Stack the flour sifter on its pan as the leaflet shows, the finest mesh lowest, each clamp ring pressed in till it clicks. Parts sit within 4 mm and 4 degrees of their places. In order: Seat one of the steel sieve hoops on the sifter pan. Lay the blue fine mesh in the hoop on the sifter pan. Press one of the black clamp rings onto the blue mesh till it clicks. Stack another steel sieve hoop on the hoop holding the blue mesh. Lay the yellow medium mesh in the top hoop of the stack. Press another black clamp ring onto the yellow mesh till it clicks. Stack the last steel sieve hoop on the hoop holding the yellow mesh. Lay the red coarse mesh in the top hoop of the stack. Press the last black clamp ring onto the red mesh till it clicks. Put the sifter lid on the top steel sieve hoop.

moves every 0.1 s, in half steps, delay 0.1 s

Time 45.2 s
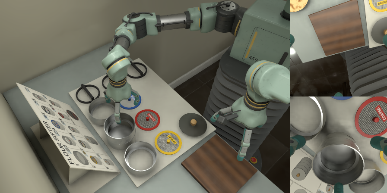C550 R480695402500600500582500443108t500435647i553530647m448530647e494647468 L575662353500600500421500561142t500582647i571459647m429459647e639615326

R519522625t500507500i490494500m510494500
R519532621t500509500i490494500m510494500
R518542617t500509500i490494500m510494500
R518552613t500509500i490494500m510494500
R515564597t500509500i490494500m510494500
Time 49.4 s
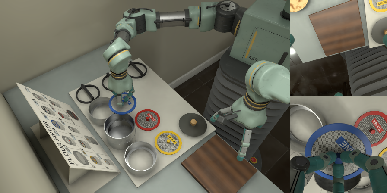C550 R481694408501600500582500443008t500487646i511506646m490506646e493647476 L575662353500600500421500561142t500582647i571459647m429459647e639615326

R492526388
R495536424
R498538456
R500526482
Ri484493491
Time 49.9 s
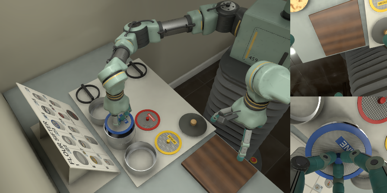C550 R479698388500600501582500443008t500487646i511506646m490506646e496648456 L575662352500600500421500561142t500582647i571459647m429459647e639615326

hold
hold
hold
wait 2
R504502500
R504508500
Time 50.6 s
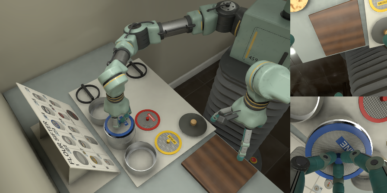C550 R478700387500600500582500443008t500488646i511506646m490506646e496649455 L575662353500600500421500561142t500582647i571459647m429459647e639615326

R504514500
R504520500
R504530500
R504540500
R504544500
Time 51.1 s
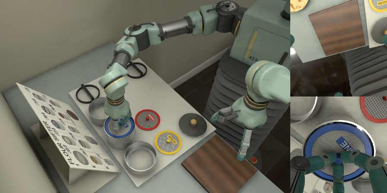C550 R479703387500600500582500443008t500488646i511506646m490506646e496651455 L575662353500600500421500561142t500582647i571459647m429459647e639615326

R504542500t500510495i484492491m516493491
R504532502
R504524502
hold
hold
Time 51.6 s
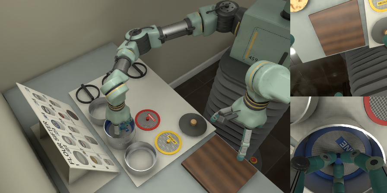C550 R479712387500600500582500443008t500488646i511506646m490506646e497656455 L575662353500600500421500561142t500582647i571459647m429459647e639615326

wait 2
Rt500505498i492496496m508496496
R502496500t500500501i499500500m501500500
Rt500498500i501501500m499501500
Rt500497500i502501500m498501500
Rt500496499i503502499m497502499
R504494502t500493500i506504500m493504500
R504478502i506504500
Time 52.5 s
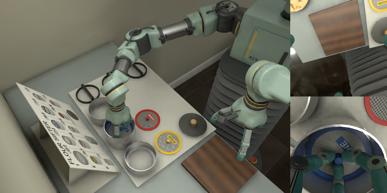C550 R479712386500600500582500443014t500484646i513507646m487507646e497656455 L575662353500600500421500561142t500582647i571459647m429459647e639615326

R504460502
R504436502t500494501i506504501m494504501
R505420510t500495500
R507418536500494500500t500496500
R510430567500484500500
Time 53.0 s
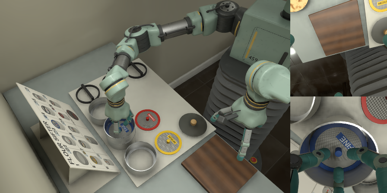C550 R479705387500600500582500443033t500475647i521512647m479512647e496652455 L575662353500600500421500561142t500582647i571459647m429459647e639615326

R515450605500470500500i501500500
R520468633500458500500
R521484651500448500500
R522496657500444500500
R524504659502440498500
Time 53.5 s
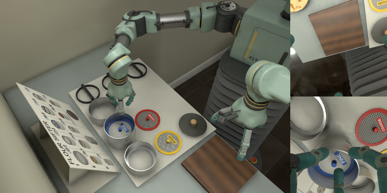C550 R481696402499600500590500457037t500474646i523513647m477513647e493646475 L575662353500600500421500561142t500582647i571459647m429459647e639615326

R524508657502440498500
R524512657502440498500
R524516657500440500500
R524522657500442500500
R524524657500442500500
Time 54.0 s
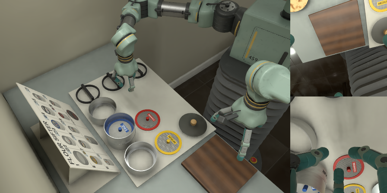C550 R485698436500600500600500499037t500474646i523513647m477513647e498643505 L575662353500600500421500561142t500582647i571459647m429459647e640615326

R522528655502442500500
R522532655502440500500
R521538653500440500500
R523544649500442500500
R522550637500450500500e577462582
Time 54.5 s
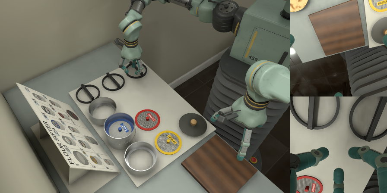C550 R489704466500600500593500538037t500474646i523513647m477513647e513636532 L575662353500600500421500561142t500582647i571459647m429459647e640615326

R518556619500460500500
R513552585500474500500
R509544553
R506528526
hold
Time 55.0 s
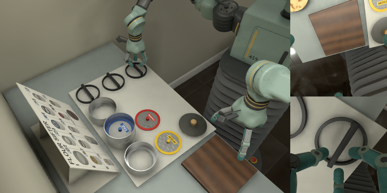C550 R492714487500600500580500560037t500474646i523513647m477513647e525630544 L576662353500600500421500561142t500582647i571459647m429459647e639615326

hold
hold
R502498502
hold
hold
R502506500500498500500
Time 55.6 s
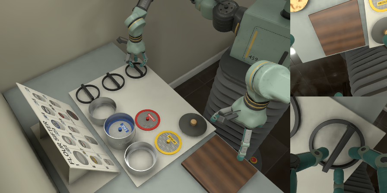C550 R492717488500600500580500561037t500474646i523513647m477513647e525630544 L575662353500600500421500561142t500582647i571459647m429459647e639615326

R502516500500496500500
R502524500
R502528502t500504500i496498500m504497500
R502524502t500511500i490495500m509494500
R502518500t500503499i495497498m505497498
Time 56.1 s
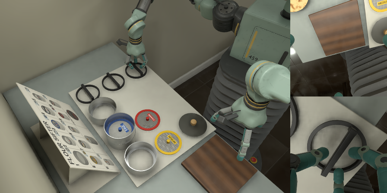C550 R492719488500600500579500562037t500474646i523513647m477513647e524631543 L575662353500600500421500561142t500582647i571459647m429459647e639615326

Rt500502500i498499500m503499500
Rt500501500i499499499m502499499
Rt500506499i495497498m506497498
Rt500502500i498499500m502499500
Rm501499500
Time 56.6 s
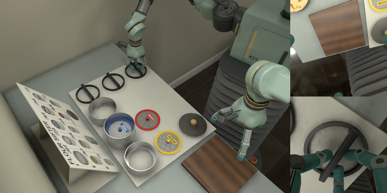C550 R491723488500600500578500562020t500482646i516509646m485509646e523631542 L575662353500600500421500561142t500582647i571459647m429459647e639615326

Rt500503499i497498499m503497499
Rt500507497i492495496m508495496
Rt500508496i491494495m509495495
R504494502t500508497m508495496
R504482500t500508497i496495498m505495497
R504464498m503494498
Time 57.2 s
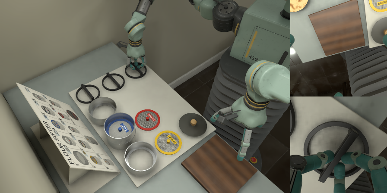C550 R491723488500600500578500562011t500484645i510508644m491507644e523631542 L575662353500600500421500561142t500582647i571459647m429459647e639615326

R500436482i495496497m504495497
R499414464
R494400436
R494400412i497495498
R490410390
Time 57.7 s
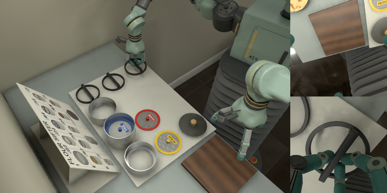C550 R491713485500600500579500562010t500484646i508507643m492507644e524630542 L575662353500600500421500561142t500582647i571459647m429459647e639615326

R489422376
R488434369
R488442363
R488450359
R489456356e424542364
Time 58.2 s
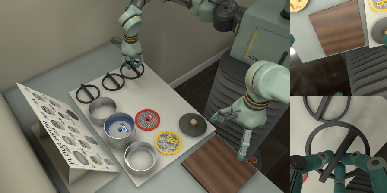C550 R488698463500600500578500562010t500484646i508507643m492507644e510637528 L575662353500600500421500561142t500582647i571459647m429459647e639615326

R489464354e433532357
R489468354e443522352
R487474353e453516350
R489480352e463510349
R487486353
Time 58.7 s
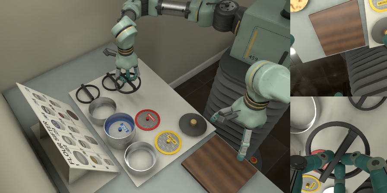C550 R485690433501600500579499562010t500484646i508507643m492507644e497643501 L575662353500600500421500561142t500582647i571459647m429459647e639615325

R487490353
R487498353
R489506354
R490518366
R492528384
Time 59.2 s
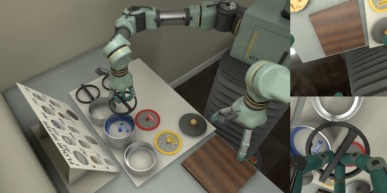C550 R482689407501600500578499562010t500484646i508507643m492507644e493644472 L575662353500600500421500561142t500582647i571459647m429459647e639615326

R495532418
R498532450
R500522478
hold
R504502498
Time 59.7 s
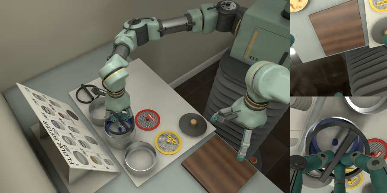C550 R480696388501600500578499562010t500484646i508507643m492507643e495646456 L575662353500600500421500561142t500582647i571459647m429459647e639615326

hold
hold
hold
R500498500t500510495i494494496m507493496
R498500498t500518491i485489489m515488489
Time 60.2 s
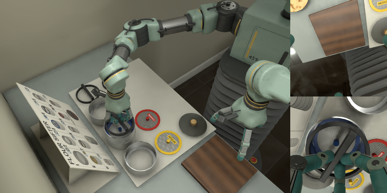C550 R480696388500600500578500562010t500484646i508507643m492507643e495646456 L575662353500600500421500561142t500582647i571459647m429459647e639615326

R498506498t500523486i479486482m521485482
R500510498i481486484m520486483
R502516500t500522488i482486486m519486485
R504518502
R504526502t500522488i481485485m520485484
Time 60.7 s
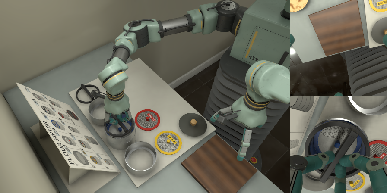C550 R479698387500600500578500562006t500485645i506507642m495507643e496647455 L575662353500600500421500561142t500582647i571459647m429459647e639615326

R506530501t500524486i480484483m521484482
R506538501t500525485i478484481m522483480
R508540501
R506534501
R504528502
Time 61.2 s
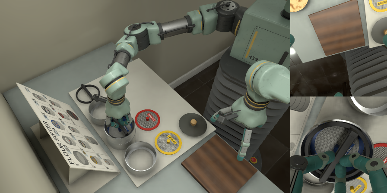C550 R479704387500600500579500562006t500485646i505507643m495507643e496651456 L575662353500600500421500561142t500582647i571459647m429459647e639615326

R504520500
R504518500
R504518500
R504520502
R502524502
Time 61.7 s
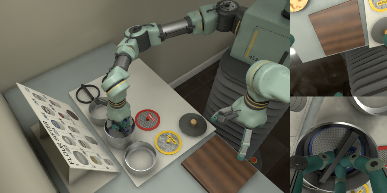C550 R479709387500600499579500562006t500486645i505508642m495507643e496654456 L576662353500600500421500561142t500582647i571459647m429459647e639615326

R502528502
hold
hold
hold
R504510502t500518490i483487487m517486486
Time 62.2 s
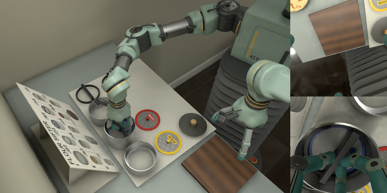C550 R479709387499600499579501562006t500486645i505508642m495508643e497654456 L576662353500600500421500561142t500582647i571459647m429459647e639615326

R504498502t500506497i494495496m506495496
R504494502t500499500i501500500m499500500
Rt500498500i501501500m498501500
Rt500497500i502501500m497501500
R504494502t500496500i503501500m497501500
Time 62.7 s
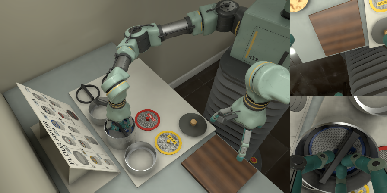C550 R479709387500600500578500562011t500484645i507510643m493510643e496654456 L575662353500600500421500561142t500582647i571459647m429459647e639615326

Rt500491501i512504502m488504502
Ri515504503m486504503
Rt500495501i512503503m489503503
R502494500i506501502m494501502
R502488500
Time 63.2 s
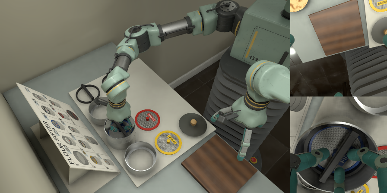C550 R479709387500600500578500562034t500475646i521513646m480513646e496654456 L575662353500600500421500561142t500582647i571459647m429459647e639615326

R504476500t500495500i505502500m495502500
R504460502t500487500i512506500m488506500
R504446500t500479500i518510500m482510500
R509442491t500475500i523513500m477513500
R520448480t500473500i524514500m476514500
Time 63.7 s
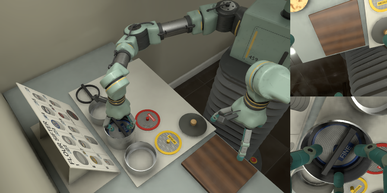C550 R479703387500600500579500562064t500459647i534520647m466520647e496651456 L575662353500600500421500561142t500582647i571459647m429459647e639615326

R537460459500502500500t500474500i525514500m475514500
R551472439500504500500t500473500i524513500m476513500e518498432
R561486422500506500500m484509499e525502420
R569498416500506500500i508505499e530508411
R571510413500506500500
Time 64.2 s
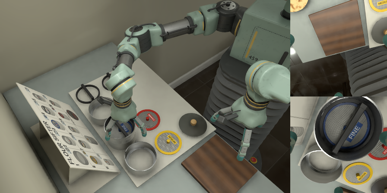C550 R485697379500600500579500561139t500422647i567538647m433538647e497648448 L575662353500600500421500561142t500582647i571459647m429459647e639615326

R569520416500506500500t500501500
R563530422e541512416
R554540433
R540546454
R526548474
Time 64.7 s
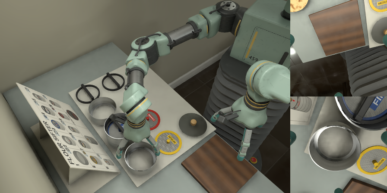C550 R498702362501600500582499558142t500421647i569540646m432539647e504649433 L575662353500600500421500561142t500582647i571459647m429459647e639615326

R513542489
R506530495
R504518500
hold
hold
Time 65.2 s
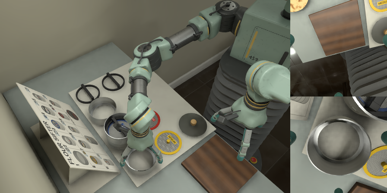C550 R500710359501600500582499558142t500421647i569540646m432539647e507654430 L575662353500600500421500561142t500582647i571459647m429459647e639615326

hold
hold
R500512502
R500528502
R500544502
R500548502t500504500i496498500m504498500
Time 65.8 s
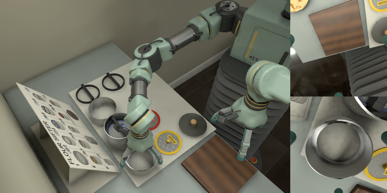C550 R500713359501600500582499558142t500421647i569540646m432539647e507655430 L576662353500600500421500561142t500582647i571459647m429459647e639615326

R502542502t500512500i489494500m511494500
R502532502i490494500
Rt500509500i491495500m509495500
Rt500505500i500499500m499500500
Rt500498501i494496501m507496501
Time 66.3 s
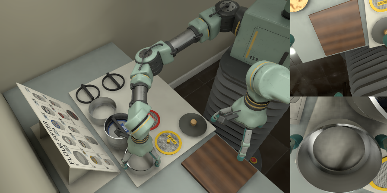C550 R500720359501600500582499558121t500432647i559534646m441534646e508660430 L576662353500600500421500561142t500582647i571459647m429459647e639615326

Rt500503502i486492502m515491502
Rt500509503i480489502m521488502
Rt500511502i482491502m519490502
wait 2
R502486502
R502468502i482491501m518490501
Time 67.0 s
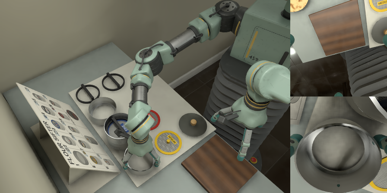C550 R500720359501600500582500558119t500431648i558533647m442533647e508660430 L576662353500600500421500561142t500582647i571459647m429459647e639615326

R502434502
R502400502
R502374502
R502364504
R493370515
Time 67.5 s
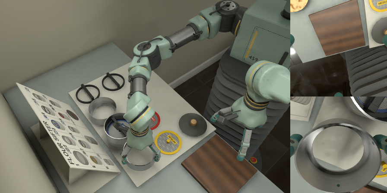C550 R500705359500600500582500558118t500431648i558532647m442533647e506653430 L575662353500600500421500561142t500582647i571459647m429459647e639615326

R481382532
R459404560e476448542
R439424584
R427452601
R419472607m518489501
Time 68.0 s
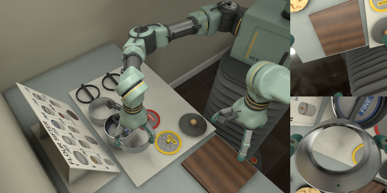C550 R493686368500600500582500558118t500431648i558532647m442533647e502639436 L576662352500600500421500561142t500582647i571459647m429459647e639615326

R425496603
R436514590
R455524564
R475528540
R490518519
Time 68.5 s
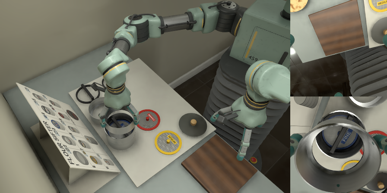C550 R481686384501600500582500558118t500431648i557532647m442532647e496639453 L575662353500600500421500561142t500582647i571459647m429459647e639615326

hold
R502500504
hold
hold
hold
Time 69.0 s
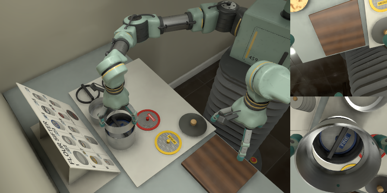C550 R479689387501600500582499558118t500431648i557532647m442532647e495640455 L575662353500600500421500561142t500582647i571459647m429459647e639615326

R502508502
R502522502
R502532502
R502534502
R504528500t500510501i483490501m518489501
R504524500
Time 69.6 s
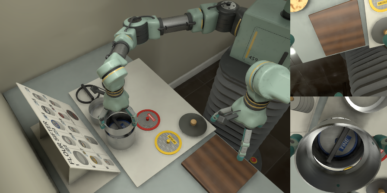C550 R479693387501600500582499558118t500431648i557532647m442532647e495643455 L575662353500600500421500561142t500582647i571459647m429459647e639615326

R504518500
R504514502
R504508502
hold
hold
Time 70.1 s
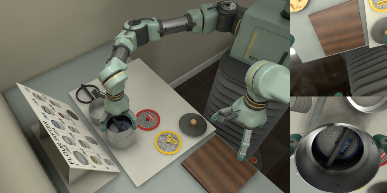C550 R479698387501600500582499558119t500430648i557532647m442532647e495646456 L575662353500600500421500561142t500582647i571459647m429459647e639615326

hold
Rt500505501i492495501m509495501
Rt500501500i500500501m501500500
Rt500499500i501501500m499501500
Rt500497500i502501500m498501500
Rt500496500i503502500m497501500
Rt500493500i507505500m493504500
Rt500495499i507505499m493505500
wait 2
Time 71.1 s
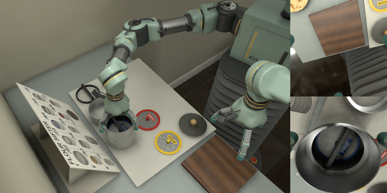C550 R479698387501600500582499558133t500423647i564536647m436536647e495646456 L575662353500600500421500561142t500582647i571459647m429459647e639615326

Ri501501500m500501500
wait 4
R504488502
R504474502
R504452500
R508434499t500505500i496498500m504498500
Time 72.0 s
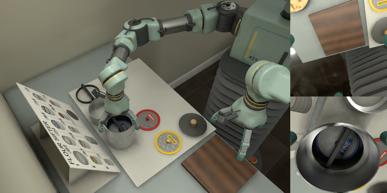C550 R479698387501600500582500558140t500422646i567539647m432539647e495645456 L575662353500600500421500561142t500582647i571459647m429459647e639615326

R522430498t500513500i490494500m510494500
R542436496i490494500m510494500
R570454494t500509500i490495500m510495500
R595472490t500505500i490495500m510495500
R611494488t500504500i490495500m510494500
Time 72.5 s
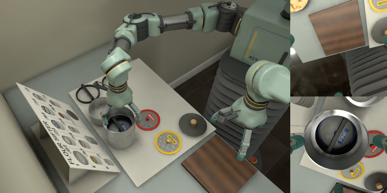C550 R483686386500600500582500558115t500435647i557532647m443533647e495639455 L575662353500600500421500561142t500582647i571459647m429459647e639615326

R619512488t500505500i490494500m510494500e506530477
R621528487500500500500t500507500i490494500m510494500e509544469
R619538488t500508500i490494500m510494500
R615548488t500508500i490494500m510494500
R610558490t500508500i490494500m510494500
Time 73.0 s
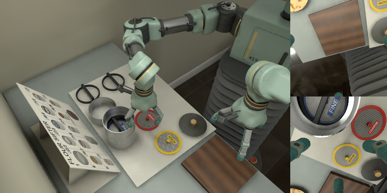C550 R503688384500600500582500558090t500442647i544525647m456525647e496644452 L575662353500600500421500561142t500582647i571459647m429459647e639615326

R604570491t500508500i489494500m511494500
R594580492t500511500i489494500m511494500
R576592493t500512500i489494500m511494500
R558598495t500512500i490494500m510494500
R536596497t500512500i495497500m505497500
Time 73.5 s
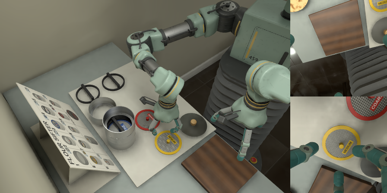C550 R522700381500600500582500558057t500456647i528517647m471517647e499655446 L575662353500600500421500561142t500582647i571459647m429459647e639615326

R520586500t500512500i496498500m504498500e514548499
R510566501t500504500i498498499m502498499e508532503
R504546502t500503498i493496497m507496497
Rt500504500i499500500m501499500
R502510502t500504499i497498499m503498499
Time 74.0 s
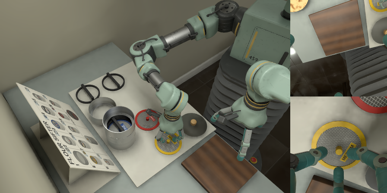C550 R528718381500600500582500558033t500471646i520511646m480511646e502664446 L575662353500600500421500561142t500582647i571459647m429459647e639615326

Rt500508498i493496497m507496497
Rt500502501i502501501m498501501
Rt500502500i499499500m501499500
Rt500498501i506503502m494503502
R502498500
